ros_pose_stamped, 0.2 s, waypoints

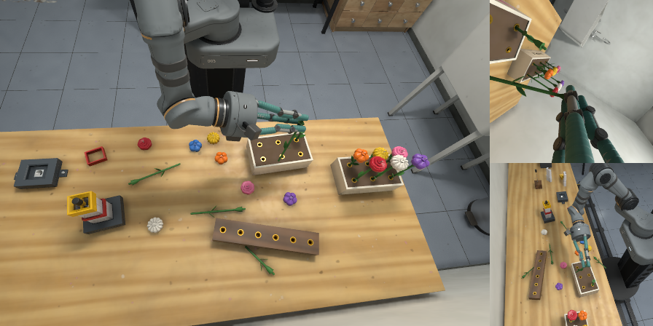R 441 188 229, 0 97 -25, -97 6 25, 17. Base. Camera 764 -32 730, -40 12 -91, 10 99 9
pose: {position: {x: 0.4413, y: 0.1876, z: 0.2286}, orientation: {x: -0.484, y: 0.627, z: 0.485, w: 0.371}}
gripper: {position: 0.0168}
base: {forward: 0.0000, left: 0.0000, turn_left: 0.000}

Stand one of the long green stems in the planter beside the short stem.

pose: {position: {x: 0.4444, y: 0.2174, z: 0.2286}, orientation: {x: -0.406, y: 0.624, z: 0.561, w: 0.361}}
gripper: {position: 0.0129}
base: {forward: 0.0000, left: -0.0006, turn_left: 0.000}
